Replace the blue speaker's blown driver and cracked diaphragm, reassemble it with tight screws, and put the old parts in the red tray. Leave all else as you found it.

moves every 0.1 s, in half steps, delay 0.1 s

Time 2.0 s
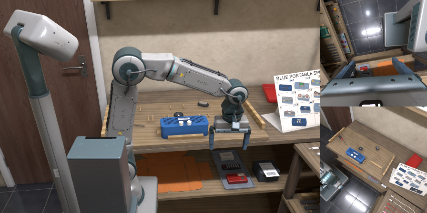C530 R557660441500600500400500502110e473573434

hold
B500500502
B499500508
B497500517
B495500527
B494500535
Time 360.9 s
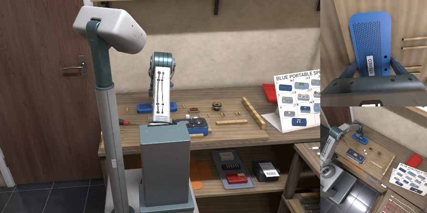C530 R488703593500600500509500400089e497602516

R501500498500500500490
R500500500500500500490
hold
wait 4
R502474497e492488490
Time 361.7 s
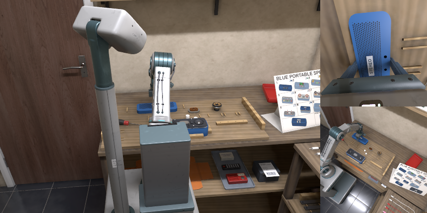C530 R488703593500600500509500400089e497602516

R505448489
R515434471
R530438453
R540444435
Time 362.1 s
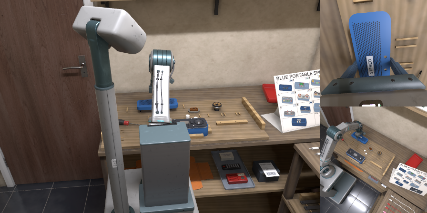C530 R490693589500600501508501400089e498594507

R544454426
R546464422
R549468422
R551472419498500499500
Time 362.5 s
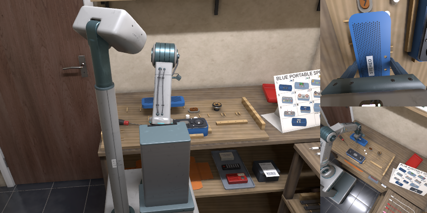C530 R500683573500600501508501400089e501584491

R549476417
R549480417
R549482422
R542484432
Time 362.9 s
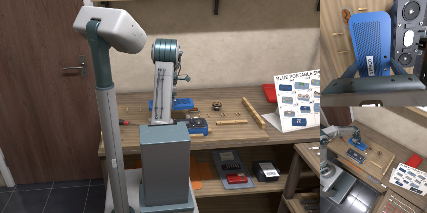C530 R511678555500600500508501400089e501577476

R532488447
R518494471
R507498490
hold
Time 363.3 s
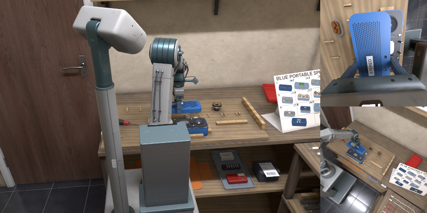C530 R517676546500600500508500400089e501575470

hold
R511502476
R524508451
R530514438
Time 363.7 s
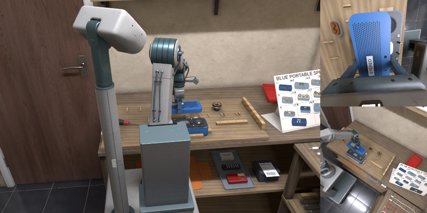C530 R518677544500600500508500400089e500575468

R528520444
R522524461
R513524477
R505526489
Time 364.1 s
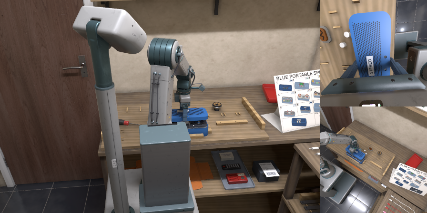C530 R524681532500600500508500400089e500573462

R502526494
R501524498
R500524500
R499524502
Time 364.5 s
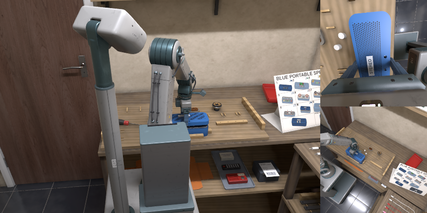C530 R524687531500600500508500400089e501574465

R500522500
R502514501
hold
hold
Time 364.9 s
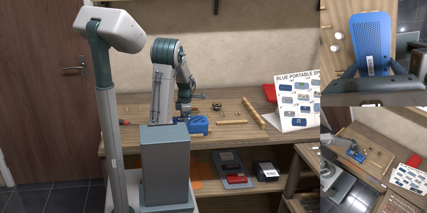C530 R524690531500600500508500400089e502574467

R500512500
R500520500
hold
hold
R502512501
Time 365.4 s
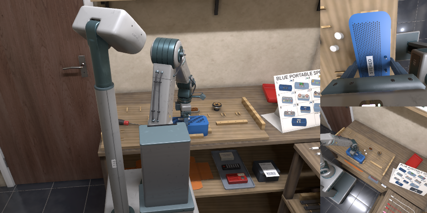C530 R524690531500600500508500400089e502575467

R502504501
R502498501
R502496501
R502494501
hold
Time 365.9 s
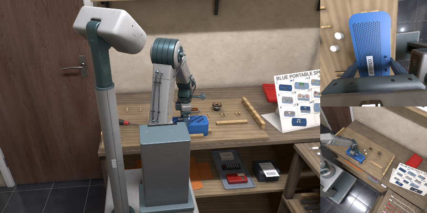C530 R524690531500600500509500400089e502575467

hold
R500496500500500500521
hold
R500496500
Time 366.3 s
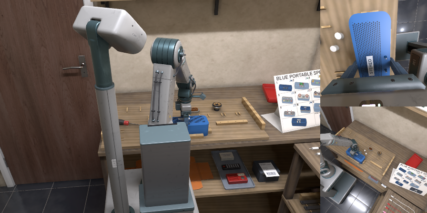C530 R524690531500600500509500400095e502575467

hold
hold
hold
R500474500
R501448503
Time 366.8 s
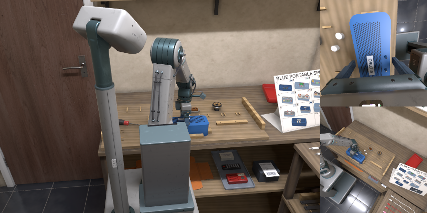C530 R524690531500600500509500400110e502574467

R504448519
R508464542500500500466
R515482563
R517496575500500500460
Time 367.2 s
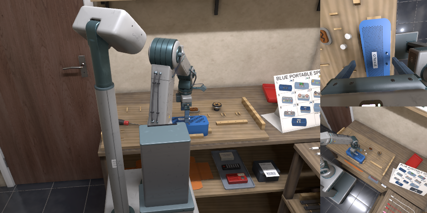C530 R525680536500600500508500400095e501574465

R519510581500500500467
R518518583500500500482
R517530585
R518544580
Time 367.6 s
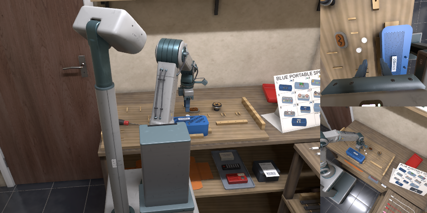C530 R530682555500600499508499400037e508581484

R514552561
R510552536503502499500
R503532514
hold
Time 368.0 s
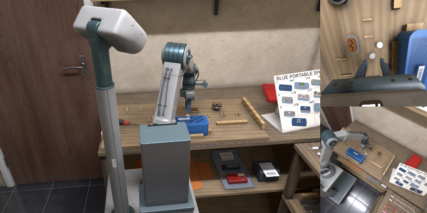C530 R532692566500600500508500400037e511586493

R500500500
hold
R500502500
R500516500
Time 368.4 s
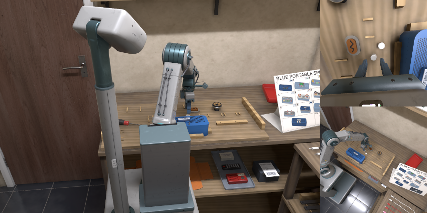C530 R532693566500600500508500400037e511587494

R500532500
R502538501
R500532500
R500526500
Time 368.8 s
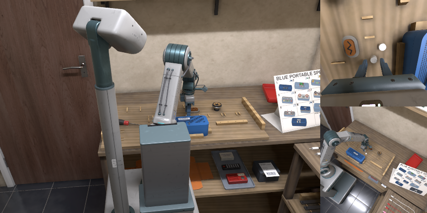C530 R532699566500600500508500400037e512589496

R500524500
R500516500
hold
hold
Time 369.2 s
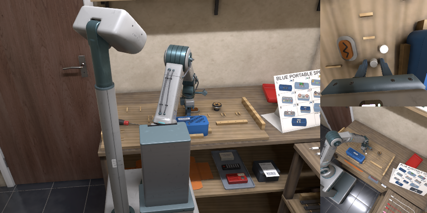C530 R532704566500600500508500400037e513590499

R500498500500500500463
hold
R500500500
hold
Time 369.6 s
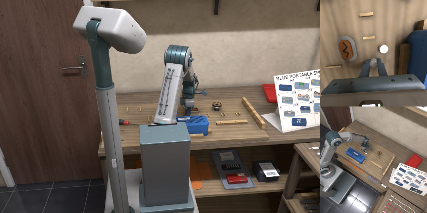C530 R532703566500600500508500400021e513590499

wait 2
R499468497
R497438491
R493422468
R486426447
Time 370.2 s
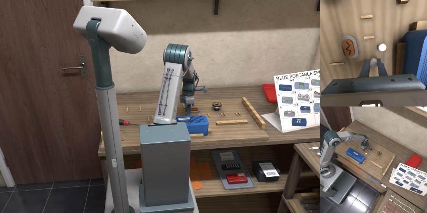C530 R532697565500600500508500400021e512588495

R480434426
R476446415
R473460409
R474470404
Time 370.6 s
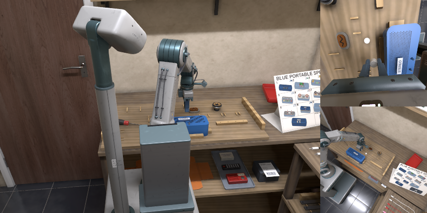C530 R528683551500600501508501400021e506578478

R473480401
R474490404
R478504422
R485514444
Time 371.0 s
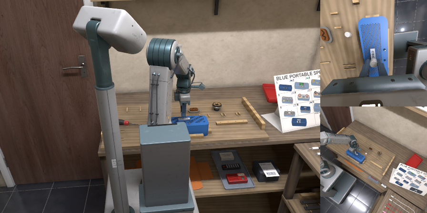C530 R522678530500600501508501400021e498573458

R493512471
R497504491
hold
hold
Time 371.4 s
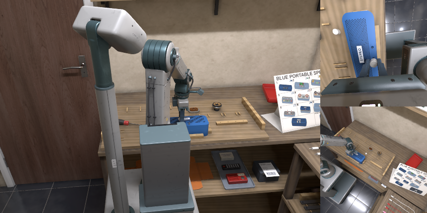C530 R520680522500600500508500400021e495572453

R502510501500498500500
R502518501
R500520500
R500518500
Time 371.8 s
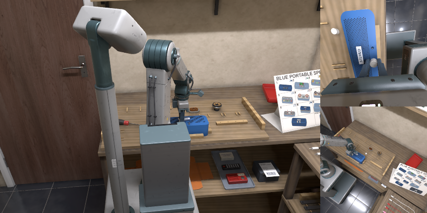C530 R520683522500600500509500400021e496572454

R500518500
R500516500
R500510500
hold
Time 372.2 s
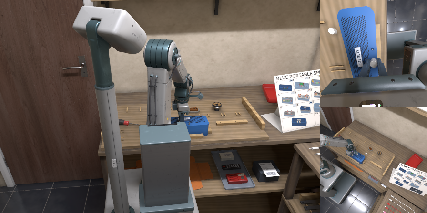C530 R520685522500600501509501400021e497572456

hold
R500512500
R500518500
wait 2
R499510502
R500504500
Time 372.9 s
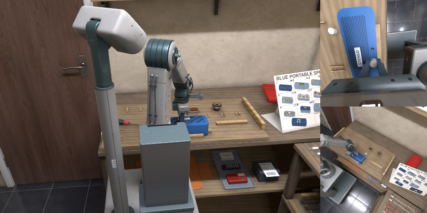C530 R520685522500600501509501400021e497572456

R500500500
R500496500
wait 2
R500496500500500500516
hold
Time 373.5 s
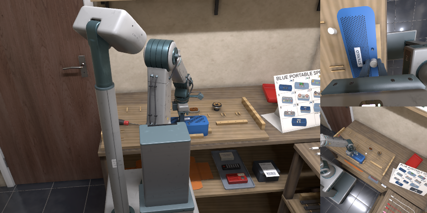C530 R520685522500600500509500400021e497572456

R500496500
hold
hold
hold
R500472500
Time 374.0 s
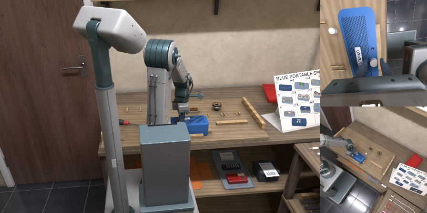C530 R520685522500600500509500400037e497572456

R502448504
R512454521
R527476545
R543494571
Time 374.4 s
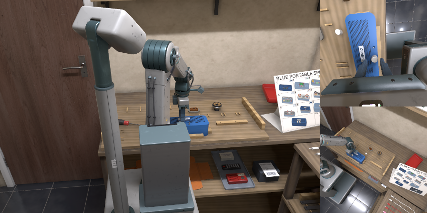C530 R522676526500600501509501400037e497572456

R552506587
R555518593
R554528591
R552540584
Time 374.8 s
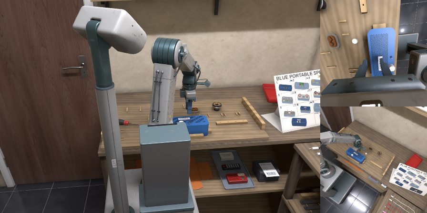C530 R533679544500600500509500400037e506577475

R548550579
R535558558
R522558535
R511536515
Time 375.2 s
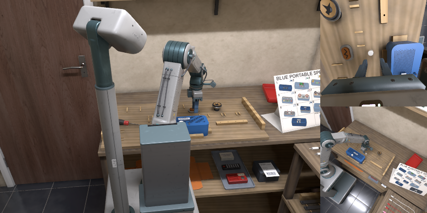C530 R541688558500600499509499400037e513584488

R504512505
hold
hold
R500518500
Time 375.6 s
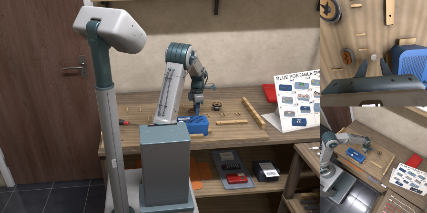C530 R543693560500600500509500400037e514586491

R500534500
R500538500
R501530498
R501526498
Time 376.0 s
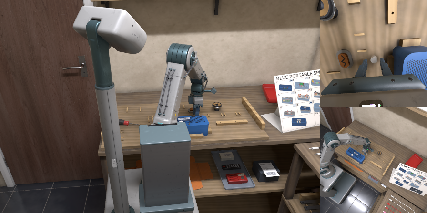C530 R543698560500600500509500400037e516588493

R500524500
R499516502
hold
R500500500
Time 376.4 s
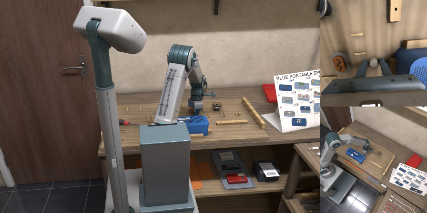C530 R543703560500600500509500400037e517589495

hold
R500500500500500500463
hold
hold
hold
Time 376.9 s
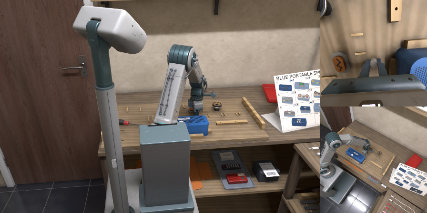C530 R543703560500600500509500400021e517589496

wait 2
R500470500
R499442497
R494422484
R489420470
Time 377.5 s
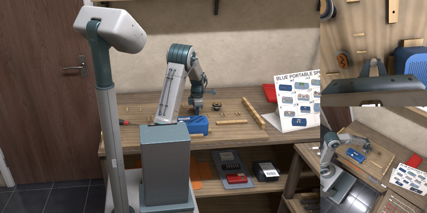C530 R543697560500600500509500400021e515587493

R482428449
R476442433
R472460420
R470474414
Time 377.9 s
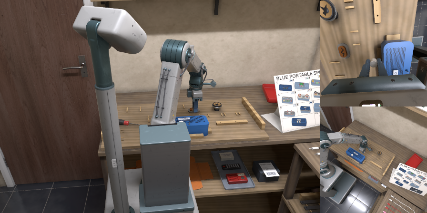C530 R538681547500600501509501400021e507577474

R469486411
R470494414
R475504427
R481510446
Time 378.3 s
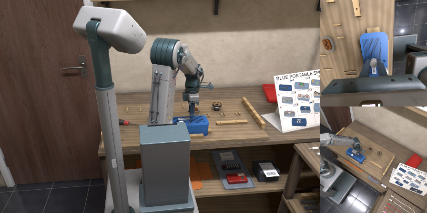C530 R532678529500600501509501400021e499573459

R490510472
R497504491498500499500
hold
hold
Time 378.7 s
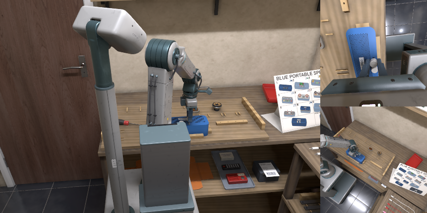C530 R530680523500600500509500400021e498572456

R500510500
R500520500
R502520501
R500518500
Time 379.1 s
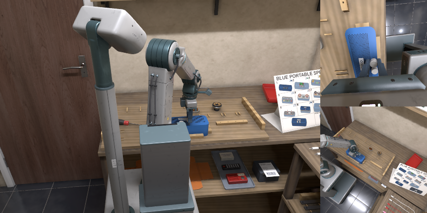C530 R530682523500600500509500400021e499573458

R500518500
R500516500
hold
R500506500
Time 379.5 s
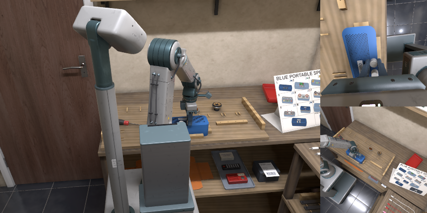C530 R530685523501600500509500400021e500573459

hold
hold
R500512500
R500518500
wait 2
R499510502
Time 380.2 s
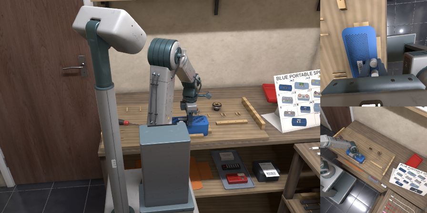C530 R530685523501600500509500400021e500573460

R499504502
R499500502
R499496502
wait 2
R500496500502500501516
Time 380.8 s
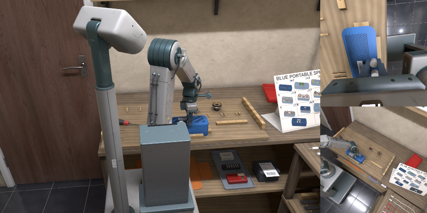C530 R530685523500600500509500400021e500573459

hold
hold
hold
hold
R500500500
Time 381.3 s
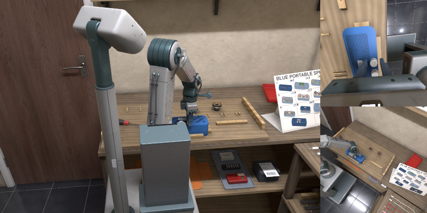C530 R530685523500600500509500400037e500573459

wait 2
R500498500
R500488500e500490500
R500476500e500476500
R500466500e501464503
R500456500e498458499
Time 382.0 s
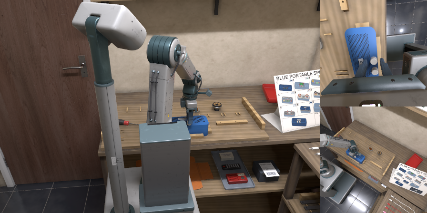C530 R530681523500600500509500400037e499570459

R500446500e497456493
R500450500e498458496
R500458500e500460500
R500462500e502460501
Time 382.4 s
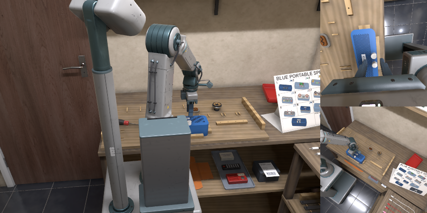C530 R530669523500600501509501400037e499559458

R501460498e500460500
R500462500e501460503
R499462502e501460503
R500460500e500460500
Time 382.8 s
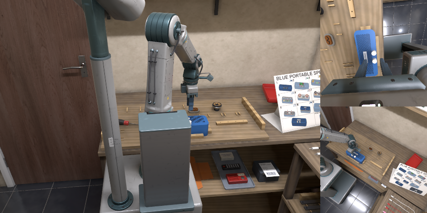C530 R530661523500600500509500400037e499550458

R500458500e500460500
R500460500e502460501
R500462500e502460501
R501462498e502460501
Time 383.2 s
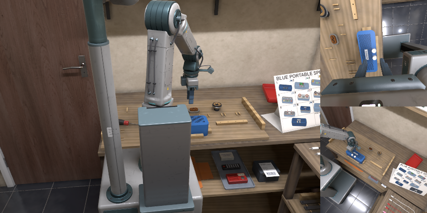C530 R530652523500600500509500400037e499541458

R500460500e499458502
R500462500e501458503
R500468500e503460507
R501480498e504470505
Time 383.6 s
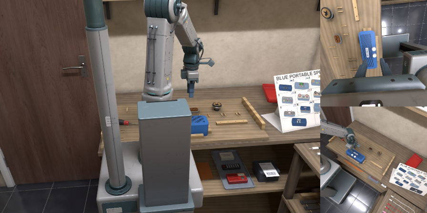C530 R530644523500600500509500400037e499535458

hold
hold
hold
hold
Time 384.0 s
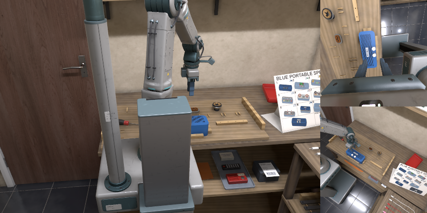C530 R530643523500600500509500400037e500531459

hold
hold
B498500504
B496500511
B493500521
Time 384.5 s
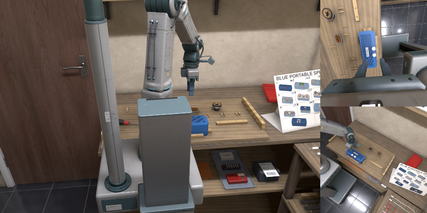C530 R529643523500600500509500400037e500531459

R497498501 B490500529
B487500536
B484499542
B481499549
